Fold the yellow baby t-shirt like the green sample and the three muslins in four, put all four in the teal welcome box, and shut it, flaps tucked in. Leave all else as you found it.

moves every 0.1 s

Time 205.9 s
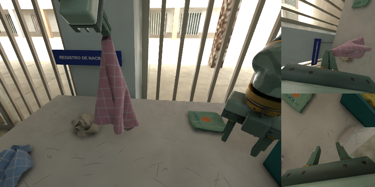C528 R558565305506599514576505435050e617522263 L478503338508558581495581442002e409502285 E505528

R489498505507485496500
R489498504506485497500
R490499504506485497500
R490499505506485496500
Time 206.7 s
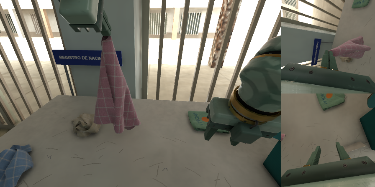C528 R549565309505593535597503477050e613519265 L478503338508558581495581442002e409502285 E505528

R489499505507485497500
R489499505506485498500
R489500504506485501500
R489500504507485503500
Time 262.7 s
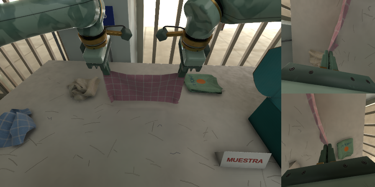C542 R535564345502595531506469595002e588502282 L469564350502595531494531405002e406522297 E503542

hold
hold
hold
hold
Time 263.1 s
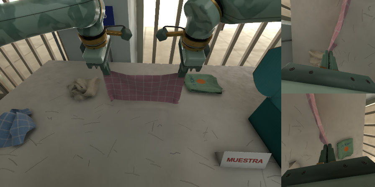C542 R535564345502595531506469595002e588502282 L469564350502595531494531405002e406522297 E503542

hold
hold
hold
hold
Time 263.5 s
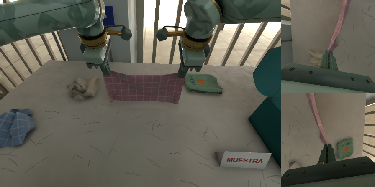C542 R535564345502595531506469595002e588502282 L469564350502595531494531405002e406522297 E503542

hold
R500504495501500500500 L500503495502500500500
R499508491503500500500 L499507491503500500500
R499511486505500500500 L499511486505500500500
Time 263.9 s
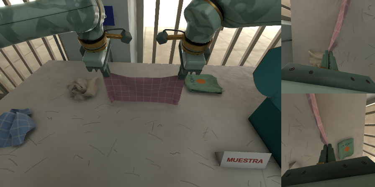C542 R535565343502594533506467594002e590502282 L469565348502594533494533406002e405523296 E503542

R499514482506500500500 L499514482505500499500
R499515481505500500500 L499515480505500499500
R498515481504500500500e507499496 L498515481504500500500
R499515481 L498515481
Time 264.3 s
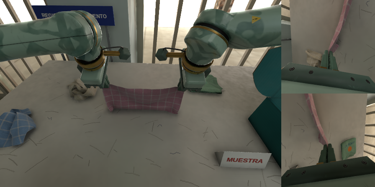C542 R534572335502592540506460591002e593503280 L468572340502591540494541409002e399526294 E503542

R499515481 L499516481
R499516481 L499516481
R499516481 L499515481
R499515480 L499515481
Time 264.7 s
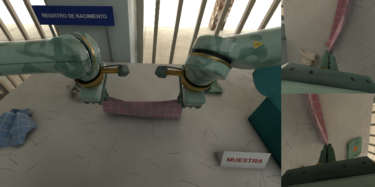C542 R533580327502591540506460591002e595505280 L468579332502591541494541409002e396529293 E503542

R499515480 L498516480
R499515481 L498516481
R499516481 L499515481
R499516481499500500500 L499515481498500500500
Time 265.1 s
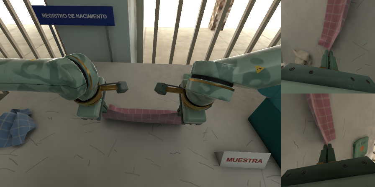C542 R533587319502592540506460591002e595507281 L467586324502591541494541409002e395532292 E503542

R499515481497500501500 L499515481497500500500
R499515481497500501500 L499515481497500500500
R499515481497500500500 L499516481497500500500
R498515481497500500500 L498516481496500500500
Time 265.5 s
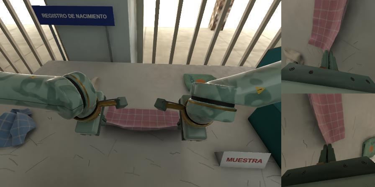C542 R532593311502593537506463593002e595510283 L467594316502593537494537407002e394535292 E503542

R498516481497500500500 L498515481496500500500
R499515481496500500500 L499515480496500500500
R499514481495500500500e496507505 L499514481496500501500
R499511485496500500500e498503503 L499511485497500501500
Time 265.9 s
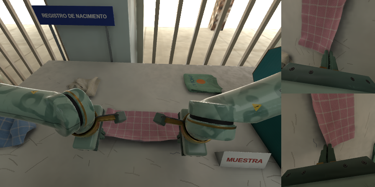C542 R532600302502595531506469595002e594513285 L466600308502595531494532405002e393537292 E503542

R499507490 L499507490497500500500
R500503493499500500500 L500502493
L500502497
hold
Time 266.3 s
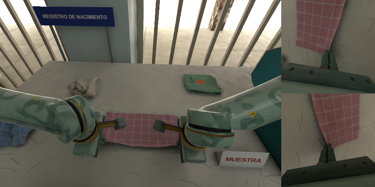C542 R532603300502596529506471596002e593515286 L466603306502596529494529404002e394539292 E503542

hold
hold
hold
hold
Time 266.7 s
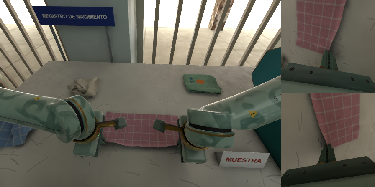C542 R532603300502596529506471596002e593515286 L466603306502596529494529404002e394539292 E503542

R500499500499500500509 L500499500499500500509
R500498500497500501522 L500498499497500500522
R500496500495501501500 L500496500495499500500
R500492500494502501504 L500492501494498500504
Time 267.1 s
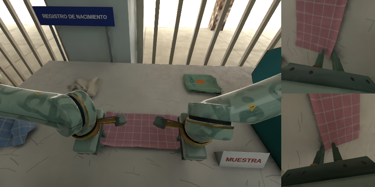C542 R532602300501597523508476597028e594515285 L466602306502597524495524403028e393539292 E503542

R500483501492503501500 L500483501493496500500
R500477502491505501500 L500477502492495500500
R500479502492508501500 L500479501492493499500
R500486503493510501500 L500486501493490499503
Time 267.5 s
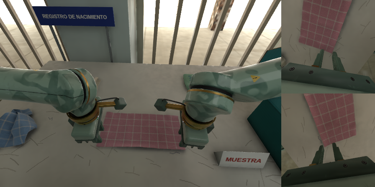C542 R532594302501599512517488598028e597512283 L466594306501599512504512401031e394532292 E503542

R499491507495512500500 L502491500496487498500
R497494511497515499503 L504494499498485498500
R496496514497516499500 L506495498499484497500
R495496516497516499500 L507496497499484497500
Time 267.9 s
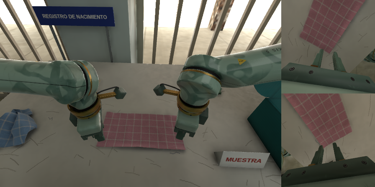C542 R530591307503600505539494592031e594512284 L468591306503600509527508404031e395529292 E503542

R494497518497516499500 L509497497499484497500
R493497519497516499500 L510497497499484497500
R492497520497516499500 L511497497498484497500
R492497520497516499503 L512498497498485497503
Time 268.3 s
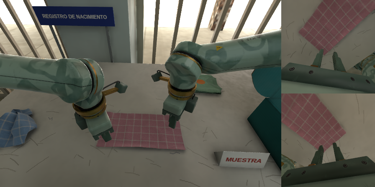C542 R527590316506600499560498580032e588513288 L473590305505600508550504414031e398526293 E503542

R491499518497517499500 L512498498499485497500
R490499516497516499500 L512499498499484497500
R490499514497516499500 L512499498499484497500
R490499511498516499500 L512499498500484498500
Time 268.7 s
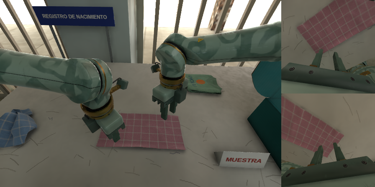C542 R523590323506599492578501562034e580516291 L478590304507599508570501428034e402524295 E503542

R489500509498516499500 L512500499502484498500
R487501508498516499500 L513501499502484498500
R485502508498516499500 L513502498502484499500
R485503508498516500500 L514503499502484499500
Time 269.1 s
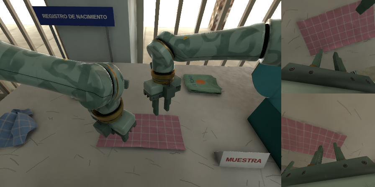C542 R517591327505599487591501541034e573518294 L484591304506599513585501448034e409521297 E503542

R483504507498516500500 L515504499502484499500
R482505506498517499500 L515504499503484499500
R480505506499517499500 L515505499503484499500
R479505506499516500500 L516505500502483498500
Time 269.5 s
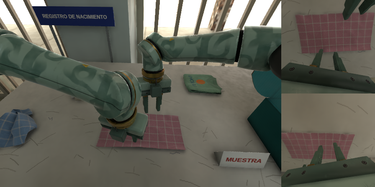C542 R509593330502598483599501517034e565522296 L491593304504598517596501471034e418518300 E503542

R479506505498516500500 L517506500502483498500
R479507503498516499500 L517507500503485499500
R483506502499512499500 L514505499502488499500
R488503501499508500500 L509503499501492499500
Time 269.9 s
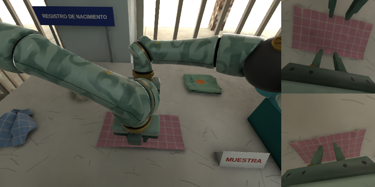C542 R501596332499598479600500496034e556527297 L497596304502598521600500491034e429516301 E503542

R494501500 L504502500501496500500
R498500500 L502500500
R500499500501501500500
L500499499
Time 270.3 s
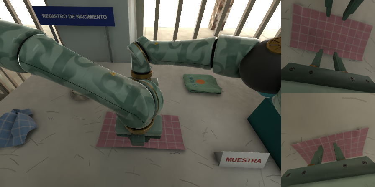C542 R500596332499598480600500493034e555528297 L498596304501598521600500494034e431516302 E503542

hold
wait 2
R500503499 L500503500
R500507500 L501506500
R501510500 L501509501
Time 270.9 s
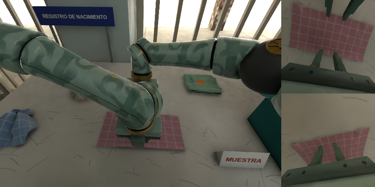C542 R500597332499598480600500493034e555528298 L498598304501598521600500494034e431517302 E503542

R501512500500499500500 L502512501499500499500
R501513500 L502513500
R501513501 L501512500e501514504
R501510500 L501509501e501510503
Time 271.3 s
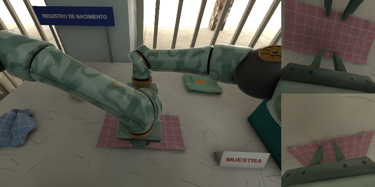C542 R501603332499598480600500494034e554532298 L499603304502598521600500494034e432521303 E503542

R501507500 L501506501e503505501
L501502500500500500497e502501500
R500500499500500500497 Le501501500
hold
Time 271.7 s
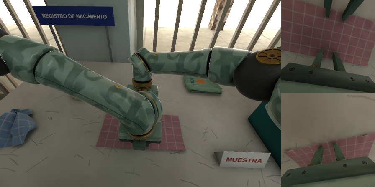C542 R501604332499598479600500494034e554533298 L499604305502598520600500494031e432523303 E503542

hold
hold
hold
R500500499 L500500499500500500503
R500501499 L500501499
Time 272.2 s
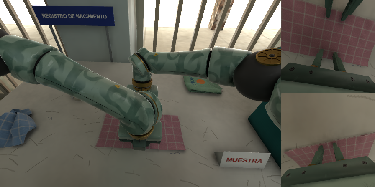C542 R501605332499598479600500494032e554533298 L499604305502598520600500494034e432523303 E503542

R500502499500500500503 L500502500
R500503499 L500502500500500500497
hold
R500503499499500500497
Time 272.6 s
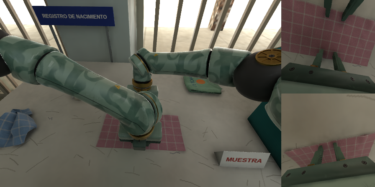C542 R501605332499598480600500494034e554533298 L499605305502598520600500494032e432523304 E503542

R500502499499500500493 L499503500500500500497
R500503499500500500500 L499502500500500500497
hold
L500502500
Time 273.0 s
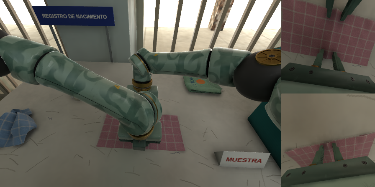C542 R501605332499598480600500494028e554533298 L499605305502598520600500494029e432523304 E503542

R500502499500500500495 L500502500500500500493
hold
hold
hold
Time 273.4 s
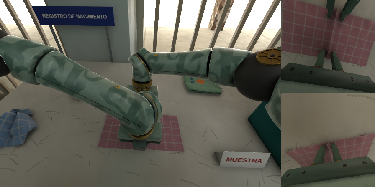C542 R501605332499598480600500494023e555533298 L499605305502598521600500494022e432523304 E503542

R500503500499500500495 L500502500500500500496
hold
hold
hold
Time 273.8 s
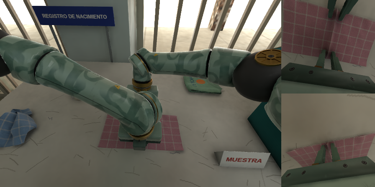C542 R501605332499598479600500494019e554533298 L499605305502598521600500494019e432523304 E503542

R500503499500500500494 L500502500500500500494
hold
R501502500
hold
R500503499500500500496 L499502500500500500496
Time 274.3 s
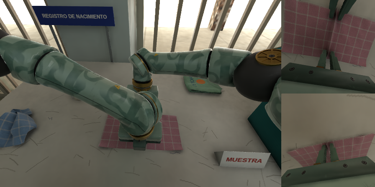C542 R501605332498598479600500494013e554533298 L499605305502598521600500494013e432523304 E503542

hold
hold
R500502500
R500502500500500500497 L500502500500500500497
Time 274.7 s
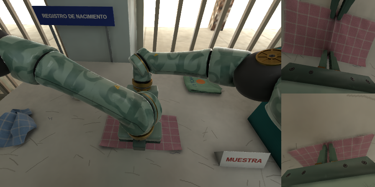C542 R501605332498598479600500494003e554533298 L499605305502598521600499494003e432523304 E503542

R500503499
R501503499500500500505 L500503500500500500504
hold
R500502500499500500495 L500502500500500500495
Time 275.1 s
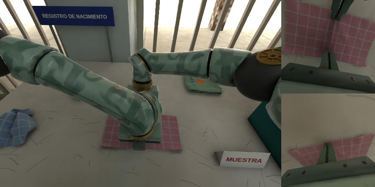C542 R501605332498598480600500494003e555533298 L499605305502598521600499494004e432523304 E503542

hold
R500503499
hold
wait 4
R500497499 L500497500
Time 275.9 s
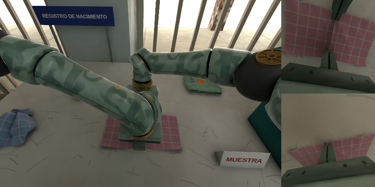C542 R501605332498598479600500494002e555533298 L499605305502598521600499494003e432523304 E503542

R500491499 L500492500
R501486500 L500487500500500501500
R501484500 L500484499
R500484500 L500484499
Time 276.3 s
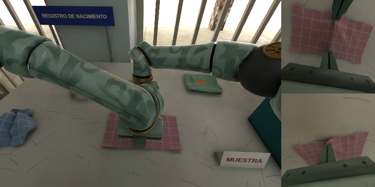C542 R501599332498598479600501494002e555530298 L499599305501598521600500494003e432519303 E503542

R500484500 L500484499
R500484499500500499500 L500484499
R500484499 L500485500
R500487499 L500488500
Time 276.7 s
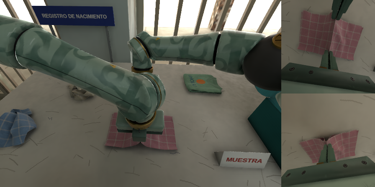C542 R501592332499598479600500494002e555526297 L499592305501598521600500493003e431514301 E503542

R500491500 L501491500
L501495500500499501500
L500499499
L500500499500500500500
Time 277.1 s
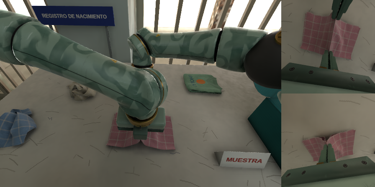C542 R501590332499598479600500494002e555524297 L499591305500598521600501494003e431512300 E503542

hold
hold
hold
R502493499500503500500 L499494500500502500500
R503486499500505501500 L498487500500505500500
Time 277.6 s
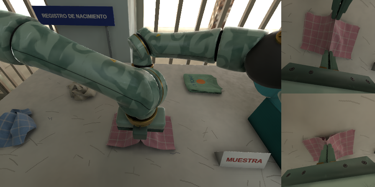C542 R501589332499598479600500492002e555524297 L499590305501598520600500493003e431512300 E503542

R504479498500507501500 L497480499500507501500
R505476498500509501500 L497475499500509501500
R507475498500509501500 L498474499500509501500
R507475498500509501500 L498475500500509501500
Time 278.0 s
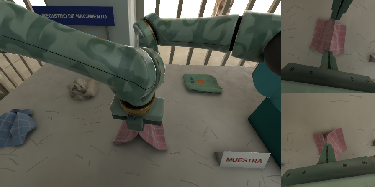C542 R503580331494598480598502481002e560518295 L498580305503598520598501480003e427508298 E503542

R507476498500510501500 L498477500500510501500
R507477497500510500500 L498477500500510501500
R508478496500509500500 L499478500500509501500e494497497
R508479496500509501500 L500480499501509501500e494496497
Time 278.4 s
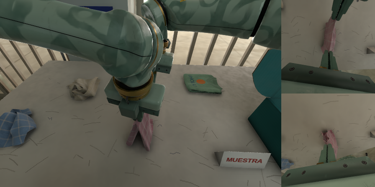C542 R507569330491598482594503466002e566513293 L497569305505598520594502466003e423504296 E503542

R509480497500511502500 L500481500501511501500e496496497
R509480496501512502500 L500481500501512502500
R509482495502512502500 L500482500502512502500
R510483495502513502500 L501482500502513502500
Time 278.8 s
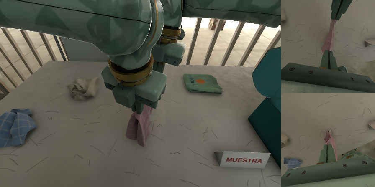C542 R510561329485598485587506451002e574509291 L497561305506598521587505451003e422503294 E503542

R512483495501513502500 L502483501502513502500
R512482494501513502500 L502484501502513502500
R512484493502513502500 L502484501502513502500
R512484493502513502500 L503484502502513502500
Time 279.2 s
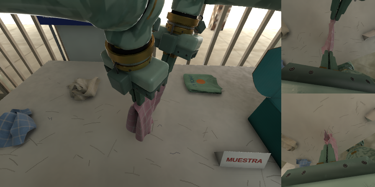C542 R516554326479597492575510434002e583506286 L498554306508597522575509434003e421501293 E503542

R512485493502513502500 L503485502502513502500
R512486492501513502500 L503486502502513502500
R512486492501513502500 L503487502502513502500
R512487492502513502500 L504488502502513502500
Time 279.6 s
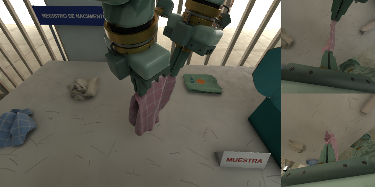C542 R521548323475597499559514421002e592504281 L499548307510597524560513421003e422501293 E503542

R511488492502513501500 L504489502502513502500
R511489492502513501500 L503489502503513502500
R510490492502512501500 L503490502503513502500
R510490492503512501500 L504490502503513501500
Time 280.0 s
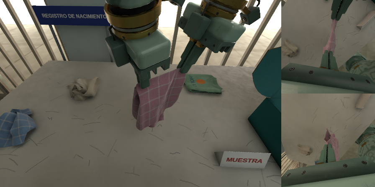C542 R526543320474596507542518411002e599502276 L501543308511596525542518411003e423501294 E503542

R510490492503513501500 L505491503503513500500
R510491492503513501500 L506491503504513500500
R509492491503513501500 L506492503504513501500
R509492491503513500500 L507492502503513501500
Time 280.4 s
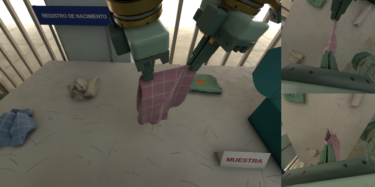C542 R530540317475595517524523406002e604501270 L503540310516595527524523406003e424503295 E503542

R509492491503513500500 L508492502503513501500e504508505
R509493491503513501500 L507493503504513501500e505510506
R509494490503513501500 L508494504504512500500e506508505
R509494490503512500500 L508494503503512500500
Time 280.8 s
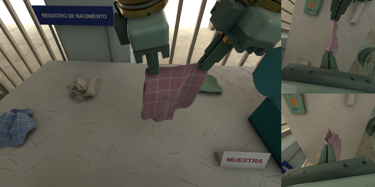C542 R534537313478594526504528404002e608499265 L506537311520594529505528404003e426506297 E503542

R507495492503509500500 L506496502502510500500
R504497495501507500500 L504498502502507500500
R502499498 L502499501
R500500499500501500500 L501499499501501500500
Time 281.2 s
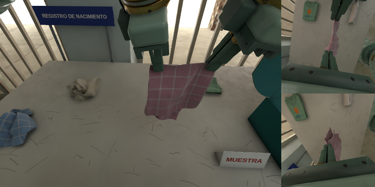C542 R536536311481593531494530405002e610498263 L508536312523593528494530405003e428508298 E503542

hold
R500499499 L500499499
hold
hold
